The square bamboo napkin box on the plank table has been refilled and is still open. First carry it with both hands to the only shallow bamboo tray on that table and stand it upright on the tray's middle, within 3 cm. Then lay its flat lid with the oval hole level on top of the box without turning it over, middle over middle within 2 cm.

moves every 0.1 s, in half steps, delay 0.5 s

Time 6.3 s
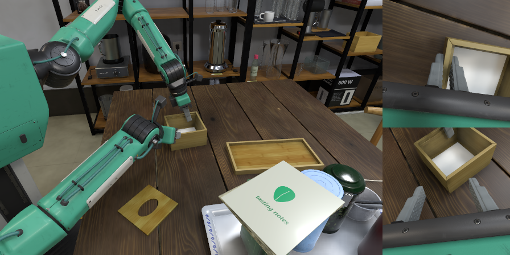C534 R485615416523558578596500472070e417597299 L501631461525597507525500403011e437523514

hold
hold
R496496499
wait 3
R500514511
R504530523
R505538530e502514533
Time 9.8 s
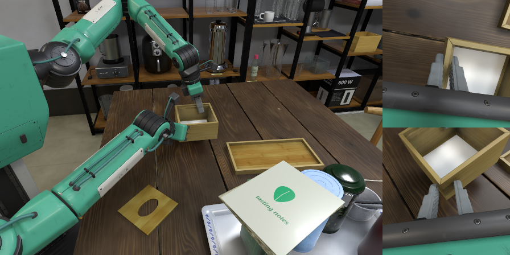C534 R497614417533558574591500459025e420593305 L515616453526597504512501401011e440525514

R555498468501520498500e508488514 L572496438498518499500
R552504471503518499500e505502521 L566502442497518501500
R546510475503514499500e499522530 L557510447497516501500
R534522483501512498500e497526529 L539520460498512499500
R521530491501508498500 L524530473498508499500
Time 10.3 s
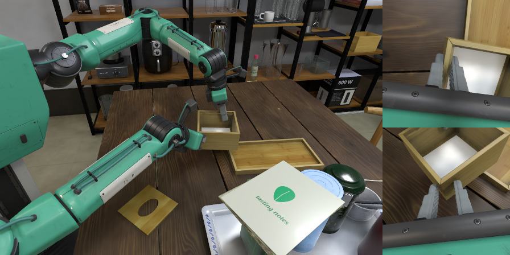C534 R512613406547558567582500442025e421591304 L537616438526597499493501400011e460546509

R509530499 L508530484
R503526503 L499526491
R500516506 L494516493
R498508506 L493506495
L493500495
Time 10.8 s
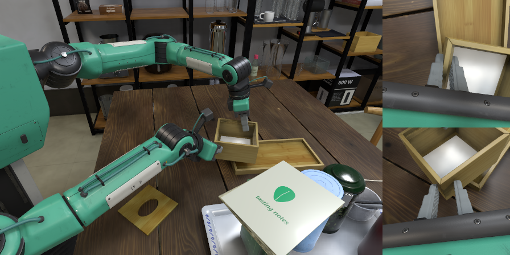C534 R524618398556558559573500431025e421593307 L553620426525597496479501402011e474570497

hold
hold
R489478496500500500535 L501498496
R477458482e490520487 L512500496
R463444464e474550483 L532500500e517518479
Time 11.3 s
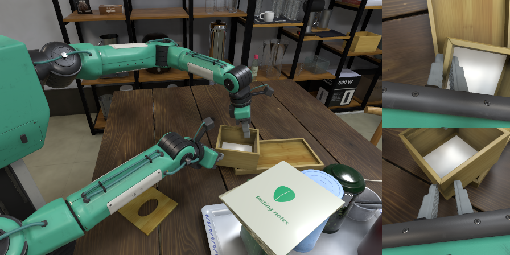C534 R525623398557557559572500431025e420596308 L554626425526596495478501403011e475572496

R449442448e463564479 L544500502
R440454434e457564468 L554498504
R432470426e450560457 L558500506
R429480423e448554452 L560500506
R427480422e449544450 L560500506
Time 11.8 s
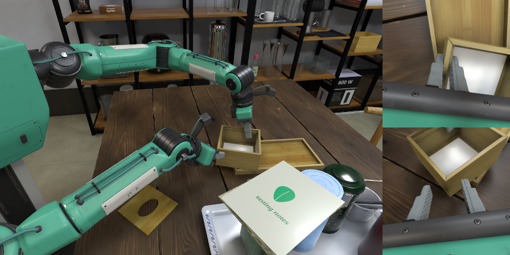C534 R522618395557558559572500431057e419598306 L556626425525597494477500403011e476574495

R428482425e447542454 L559500504
R430482427e447550475 L557500503
R437484435e450556502 L548500504
R448486445e459552518 L539500505
R461490461e471540525 L528500505
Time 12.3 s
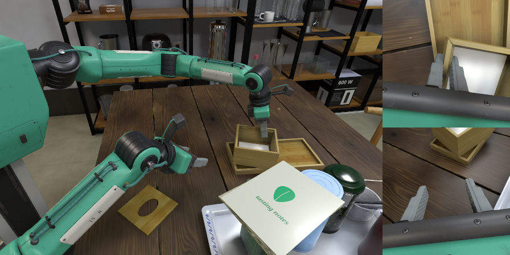C534 R505608377557557559572500430060e407614296 L571626426524597494477500403011e482579486

R473494475e482530525 L518500503
R485494488e492516516 L508500501
R493496495
hold
R498500499
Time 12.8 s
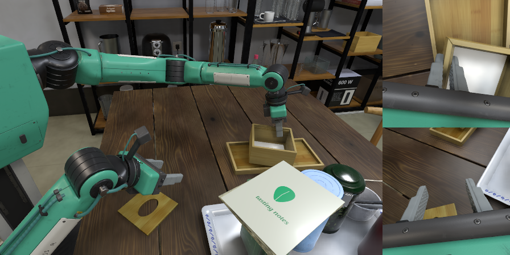C534 R489604360557557559572500431060e393627291 L584626426525597494477500403011e489583475

hold
hold
L498498499500500500500
hold
hold
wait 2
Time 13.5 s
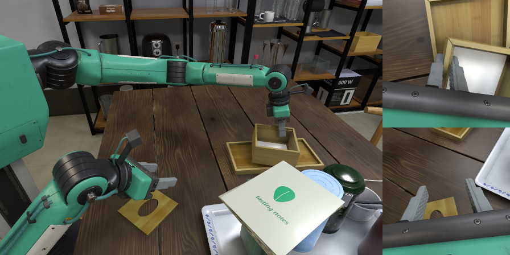C534 R487604357557558559572500431060e391631294 L586626427525597494477500403011e490583472

hold
hold
hold
L498496499500500500523
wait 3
R492496499 L496490500
R471494493e487522523 L495470502
R446492485e472536532 L493444502499498497504
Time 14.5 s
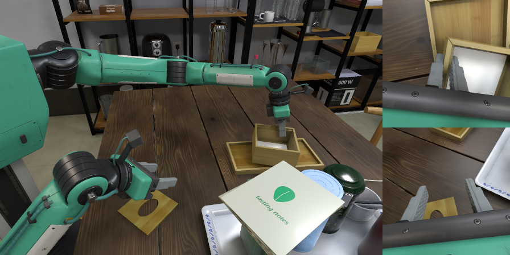C534 R487604357557558559572500431060e391631294 L586626426525597494477500403017e490583472

R420488479e458544535 L481420495498492499500
R403484473e451538515 L464416482499486504506
R396486470e448532490 L440446461498482506500
R400488471 L418482446498478506505
R408488477 L407506440500474506500
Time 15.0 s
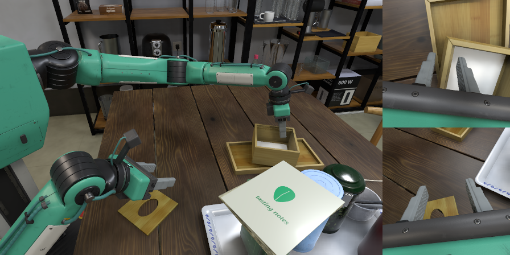C534 R485603357557558559572500431060e389633296 L586624427524597494477500403034e490582473

R422488480 L408512438499472508506
R442492484 L407516436497472507500
R461494489 L407518436497472507505
R478496496 L406518438496472509500
L407516436496470509505e504518484
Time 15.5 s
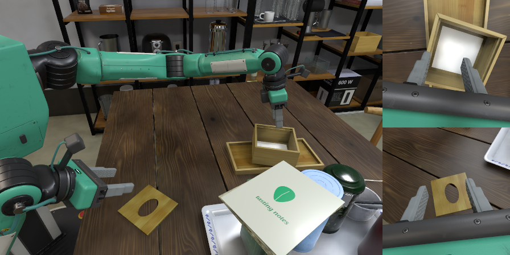C534 R461601350557557559572500431060e376643298 L574609419523597496491498400049e489579476

L405516435497470507500
L405516435497470507500
L405518435496470509500
L407516436496468509500e512512468
L405516435496470509500e517496468
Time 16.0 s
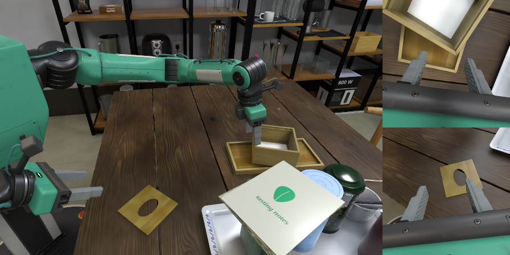C534 R447599346557557559572500431060e370645295 L550613403518598500517497401060e488583476

L407514436497470507500e518494464
L407516436497472507500e520496460
L407516436497472507500e518504453
L406520438497472507500e518506449
L408526438497474507500e514514448
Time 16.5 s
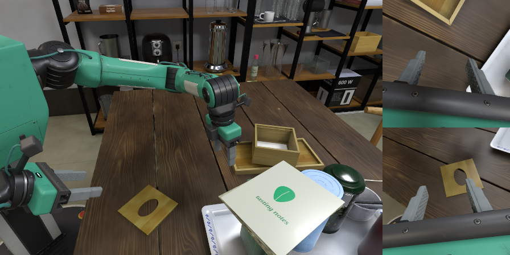C534 R447599346557558559572500431060e370645295 L525618386511599501544496411065e490589470

L414536440497476507500
L422544446498478506500
L434544455499484504500
L447536466499492504500
L460524476
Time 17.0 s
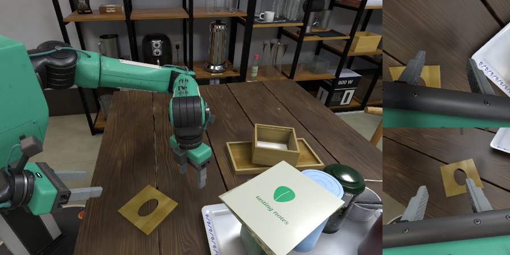C534 R447599346557558559572500431060e370645295 L501623369505600501567498426065e494588459

L474516483
hold
hold
L498498499
hold
